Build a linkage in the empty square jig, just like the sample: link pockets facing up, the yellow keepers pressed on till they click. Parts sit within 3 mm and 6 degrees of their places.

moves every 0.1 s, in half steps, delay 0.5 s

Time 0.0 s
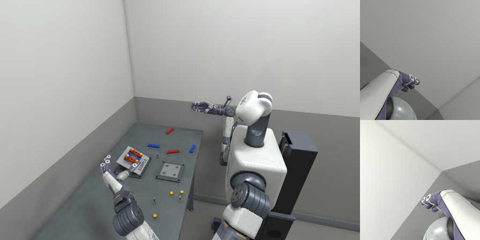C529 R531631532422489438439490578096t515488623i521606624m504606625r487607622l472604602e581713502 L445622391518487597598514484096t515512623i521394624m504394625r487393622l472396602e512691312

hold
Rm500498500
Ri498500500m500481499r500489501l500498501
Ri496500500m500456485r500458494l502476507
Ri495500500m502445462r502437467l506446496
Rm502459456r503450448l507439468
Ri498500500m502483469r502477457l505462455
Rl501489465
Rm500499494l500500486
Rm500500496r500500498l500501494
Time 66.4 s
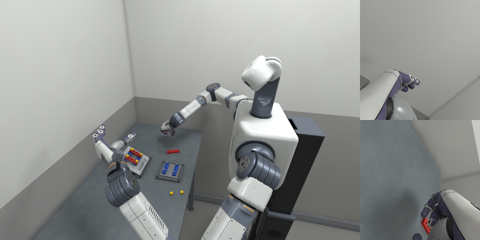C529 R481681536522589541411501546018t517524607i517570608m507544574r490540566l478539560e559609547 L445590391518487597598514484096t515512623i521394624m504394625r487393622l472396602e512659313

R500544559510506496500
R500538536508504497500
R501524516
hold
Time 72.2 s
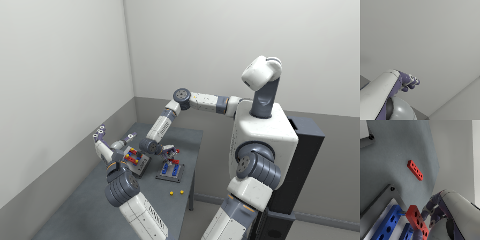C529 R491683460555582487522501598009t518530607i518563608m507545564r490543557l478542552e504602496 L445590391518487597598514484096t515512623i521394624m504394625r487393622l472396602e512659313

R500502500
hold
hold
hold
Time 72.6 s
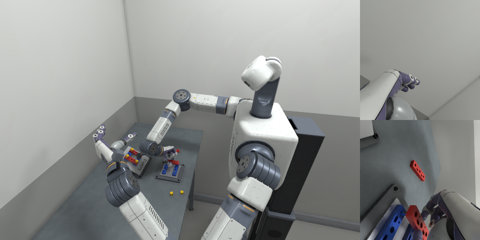C529 R491685460556582488520501598009t518530607i518563608m507545565r490543557l479542552e503603495 L445590391518487597598514483096t515512623i521394624m504394625r487393622l472396602e512659313

R500506500
R500514500
R500518500
R500516500
hold
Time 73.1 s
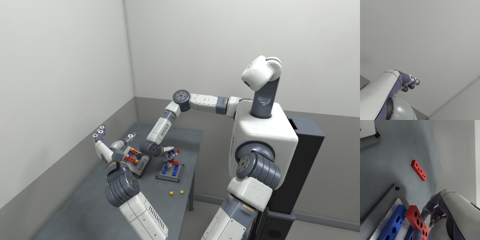C529 R491686460556582488520501598009t518530607i518563608m507545565r490543557l479542552e503604495 L445590391518487597598514483096t515512623i521394624m504394625r487393622l472396602e512659313

hold
hold
hold
R500500500t500501500i501498499
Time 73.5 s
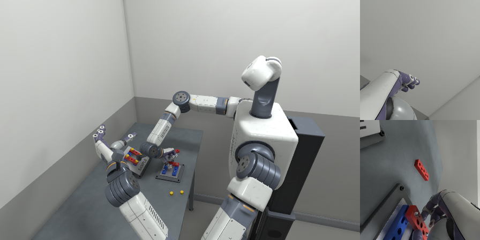C529 R491689460556582488520501598009t518530607i518563608m507545565r490543557l479542552e503606494 L445590391518487597598514483096t515512623i521394624m504394625r487393622l472396602e512659313

Rt501500500i500499500
Rt500498500i500502500
Rt499496500i499504500
Rt499493499i499507499m500499502r500500502l500499502
Rt499495500m500499505r500498503l500498504
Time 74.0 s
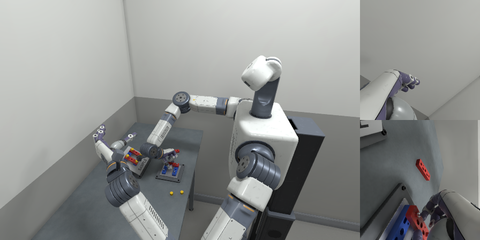C529 R491689460556582488520501598009t518530607i518563608m507545565r490543557l479542552e503606494 L445590391518487597598514483096t515512623i521394624m504394625r487393622l472396602e512659313

Rt499498500m500499507r500498504l500500503
Rr500499502l500500503
R500488502502498500500m499500504r500500502l500500503
R501466506i500499500r500500502l500500502
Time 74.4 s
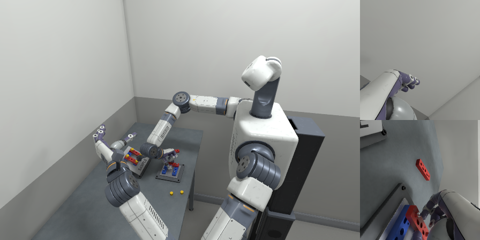C529 R491689460556582488520501598017t518524606i517569608m507544566r490542558l479541553e503606494 L445590391518487597598514483096t515512623i521394624m504394625r487393622l472396602e512659313

R501458528501492504500m500500502
R501466567500480512500r500500502l500500501e520450547
R502482597501472516500r500500502
R501494605501470516500r500500502
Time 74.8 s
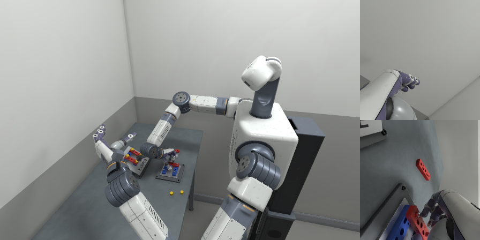C529 R491688461556582489519500598019t517523607i517571608m506544573r490541562l478540557e503605494 L445590391518487597598514483096t515512623i521394624m504394625r487393622l472396602e512659313

R501510605501470516500r500500502l501499501
R502526597501472516500
R501538581500474514500
R501544557500478512500e529518542
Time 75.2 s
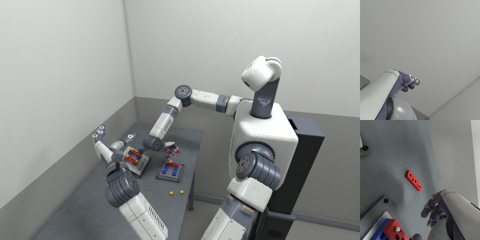C529 R491682473551586496507501600018t517523607i517570608m506544574r490541564l478540558e508596504 L445590391518487597598514483096t515512623i521394624m504394625r487393622l472396602e512659312

R501534532499486508500e521528531
R500518514
hold
R500500498
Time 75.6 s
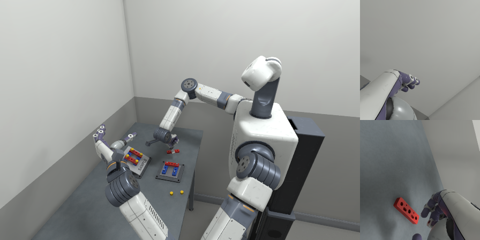C529 R491687494540591505486500599018t517524607i517570608m506544574r490541566l479539559e517594518 L445590391518487597598514483096t515512623i521394624m504394625r487393622l472396602e512659312

hold
hold
R500512500500502500500
R498524500
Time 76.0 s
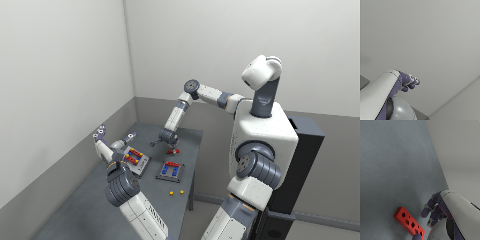C529 R491692499537593507480500598018t517524607i517570608m506544574r490541566l479539559e520597522 L445590391518487598598514484096t515512623i521394624m504394625r487393622l472396602e512659313

R498526498
R500518498
R500508500
hold
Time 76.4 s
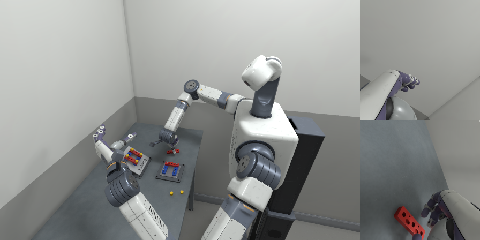C529 R491692499537593507480500598018t517524607i517570608m506544574r490541566l479539559e520598522 L445590391518487597598514483096t515512623i521394624m504394625r487393622l472396602e512659313

R500502500
hold
Ri500501500
hold
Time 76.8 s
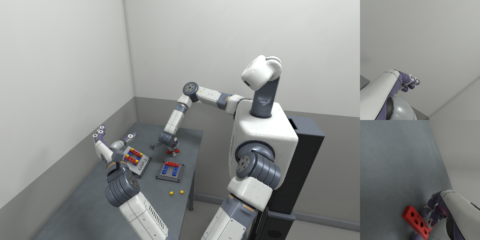C529 R491696498537593507481500598018t517524607i517570608m506544574r490541566l479539559e519601521 L445590391518487597598514483096t515512623i521394624m504394625r487393622l472396602e512659313

Rt501505500i501495501
Ri500496501
Ri500495501
Rt500502500i501495500
Ri501495500
Rt500497500i501495500
Rt500499499i500499499
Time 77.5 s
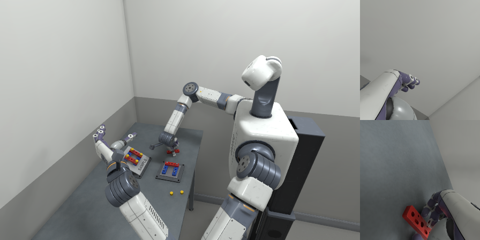C529 R491696498536593507481500598013t518527607i517567608m506544574r490541566l479539559e519601521 L445590391518487597598514483096t515512623i521394624m504394625r487393622l472396602e512659313

Rt500503498i500497498m500500498r500500498l500500499
Rt500507497i501494497m500500497r500500497l500500497
Rt500507498m500500497
R500488500t500504499m500500497r500500497l501500497
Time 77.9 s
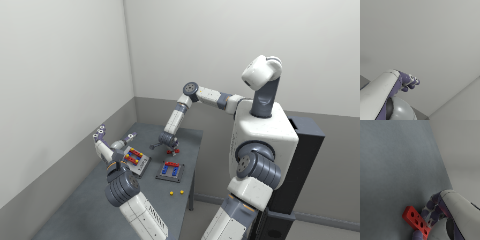C529 R491696499536593507481500598010t518529607i518564608m506544574r490541566l479539559e519601521 L445590391518487597598514483096t515512623i521394624m504394625r487393622l472396602e512659313

R500466500500502500500t500502499i501496499m500500497r500500497
R499444492500506500500m500500497l501501498
R498428474500514500500t500501499m500500497r500500497l500500498e499460494
R497436448500518500500m500500497l500500498e484470476
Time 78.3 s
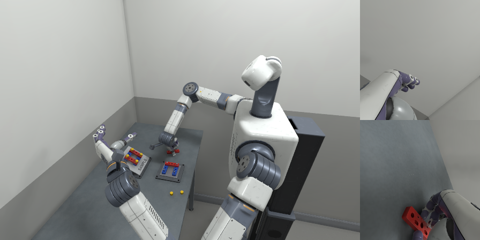C529 R491696498537593507481500598009t518529606i518563607m507544572r490541563l479540557e519601521 L445590391518487597598514483096t515512623i521394624m504394625r487393622l472396602e512659313

R495462420500520500500m500500497r499501498l500501498e466490455
R494486404500520498500t499502499i500495498e456508441
R493496396500520498500m500501498r500501499l500501499e452520431
R493500398500520500500t500502499r500501499e456522428
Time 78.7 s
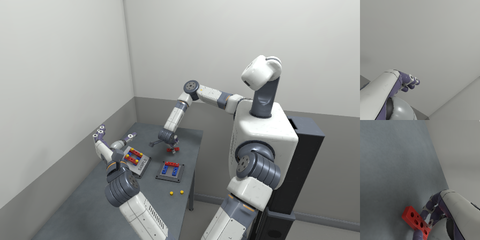C529 R491688497537593506484500599009t518530606i518563608m507544568r490540561l479540555e520595522 L445590392518487597598514483096t515512623i521394624m504394625r487393622l472396602e512659313

R493500398500520500500e458506420
R493500400498520500500t500503498i501494497m500500499r500501499l500500499e461498413
R493502400498520500500t500504498i502493497r500501499e468508420
R494508418498518500500t500505498l500501499e477520437
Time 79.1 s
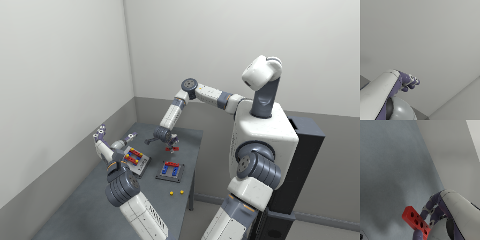C529 R489681476537593500500500600009t518530606i518563608m507544565r490541558l479541553e511595510 L445590391518487597598514483096t515512623i521394624m504394625r487393622l472396602e512659313

R496518442500514500500t500506497i502491496r500501499
R499518468500508500500
R500508488
Rt499504498i500493497
